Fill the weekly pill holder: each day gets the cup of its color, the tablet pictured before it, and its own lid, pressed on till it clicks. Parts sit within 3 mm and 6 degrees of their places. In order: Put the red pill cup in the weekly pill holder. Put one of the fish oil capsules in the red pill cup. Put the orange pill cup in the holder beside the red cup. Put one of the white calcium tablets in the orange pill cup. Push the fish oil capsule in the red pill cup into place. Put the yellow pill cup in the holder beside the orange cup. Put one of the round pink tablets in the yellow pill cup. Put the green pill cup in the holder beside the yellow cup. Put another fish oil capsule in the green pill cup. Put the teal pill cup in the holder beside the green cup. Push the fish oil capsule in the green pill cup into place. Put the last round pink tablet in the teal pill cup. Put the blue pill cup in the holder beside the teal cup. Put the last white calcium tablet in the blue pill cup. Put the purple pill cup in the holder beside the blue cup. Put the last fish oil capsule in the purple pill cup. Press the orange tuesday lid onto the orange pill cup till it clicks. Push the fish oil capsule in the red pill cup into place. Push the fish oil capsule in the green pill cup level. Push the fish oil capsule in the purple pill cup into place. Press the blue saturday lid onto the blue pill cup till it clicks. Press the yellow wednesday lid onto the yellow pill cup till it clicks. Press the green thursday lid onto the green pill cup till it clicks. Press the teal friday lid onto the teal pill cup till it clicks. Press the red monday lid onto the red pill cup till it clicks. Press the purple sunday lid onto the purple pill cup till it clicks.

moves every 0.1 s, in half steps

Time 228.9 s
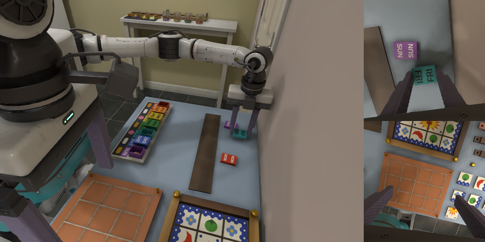C538 R469571290500600500486500401128e435530228 L557619386500600500597499476046e494558428

L470460499
L443474499
L417486497
L404494495
L400500494
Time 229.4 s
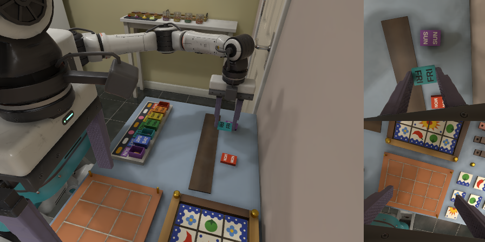C538 R469571290500600500486500401128e435530228 L539612385502600500597498475046e490557441

L399502496e478502549
L399502496e479500541
L398500494e480500535
L398502494
L400500494
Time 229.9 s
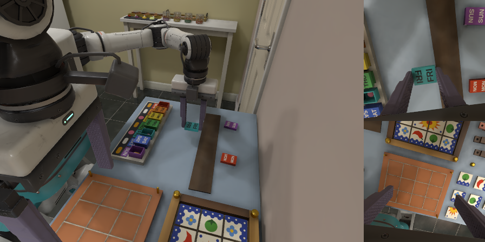C538 R469571290500600500486500401128e435530228 L511612384501600500597498475046e484558453

L400502494
L400502494
L400504494
L410506494
L424508496
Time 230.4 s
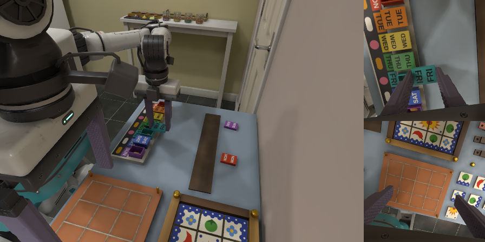C538 R469571290500600500486500401128e435530228 L485613383501600500597499476046e481558457

L444506495
L466504497
L486504500
L496502499
Le502492500
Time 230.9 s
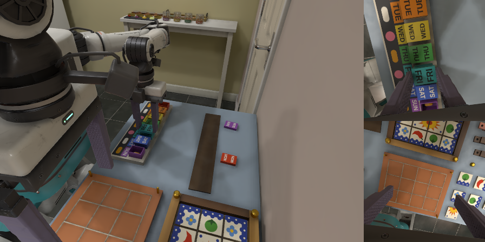C538 R469571290500600500486500401128e435529228 L476614382500600500597500476046e481559456

hold
hold
L500506500
L502512500500502500500
L500514500
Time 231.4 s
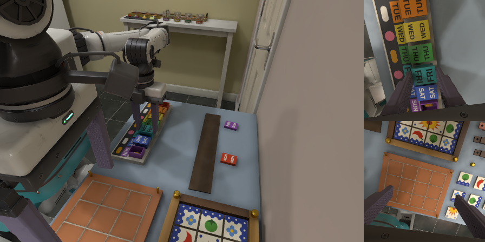C538 R469571290500600500486500401128e435530228 L476615382500600500597500475046e481559456

L500514500
L500518500
L500522500
L500528500
L500532502
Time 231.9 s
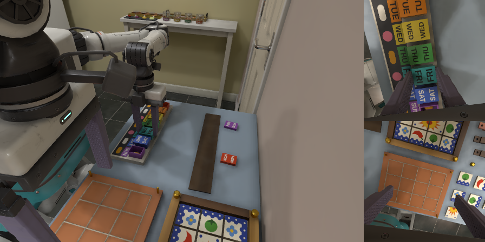C538 R468571290500600500486500401128e435529228 L476617382501600500597499475046e481560456

L500534502
hold
hold
L500516502
L500504502500500502513
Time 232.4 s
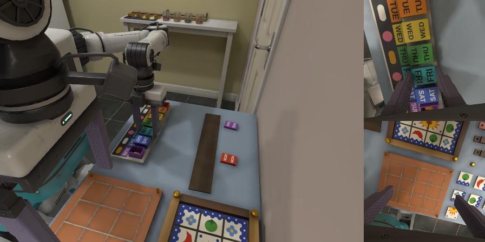C538 R469572290500600500486500401128e435530228 L476617382500600500597500475046e481560457

L500500500
hold
hold
hold
hold
L500490502
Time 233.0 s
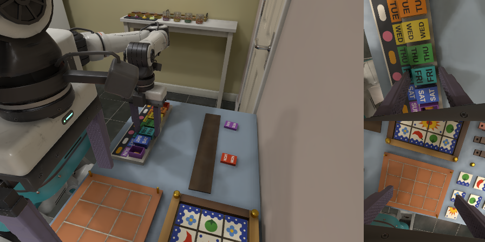C538 R469571290500600500486500401128e435530228 L476617382500600500597500475059e481560457

L502482500
L513482496
L530486489500500500496
L556490481500502500500
L579496472
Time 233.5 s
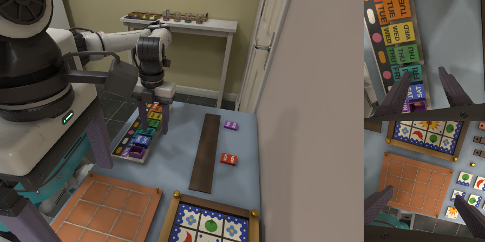C538 R469571290500600500486500401128e435530228 L486613379500600499597500474059e483558454

L590500468500502498500
L594500466500504498500
L596500467e525492455
L596500467500502498500
L597500465
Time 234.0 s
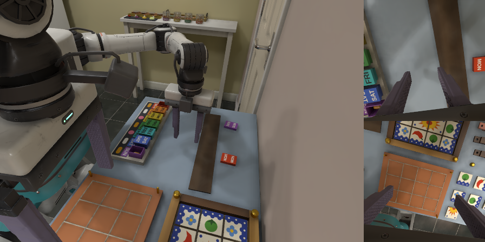C538 R469571290500600500486500401128e435529228 L509613371499600500596501472055e489558442

L597502465498504498500
L597504465
L596508467501502496500
L588516469501502496500
L575522474
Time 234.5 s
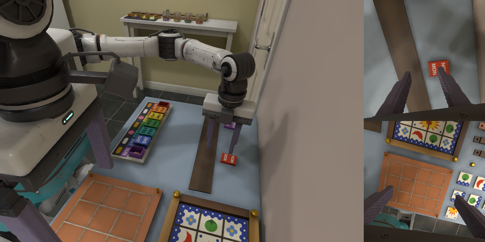C538 R469571290500600500486500401128e435529228 L537616361499600501595501469055e495557424

L551522482498502498500
L532518489
L517510495
hold
hold
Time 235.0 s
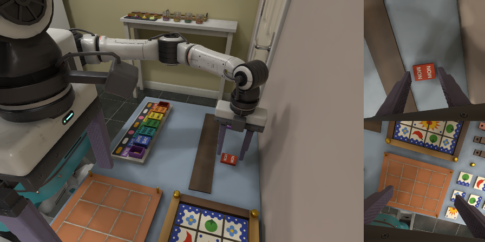C538 R469571290500600500486500401128e435529228 L543619359500600500595500469055e496558417

L500500500500500498500
hold
L500502500
L500514500
L498526500
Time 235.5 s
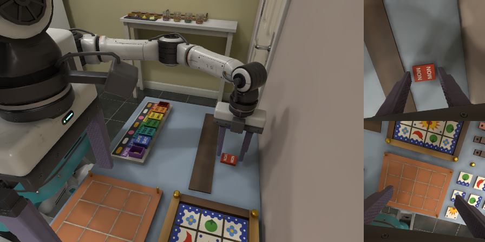C538 R469571290500600500486500401128e435530228 L543621359500600500595500469055e496559417

L498526500
L500518500
L500508500
hold
hold
L500500500500500500480
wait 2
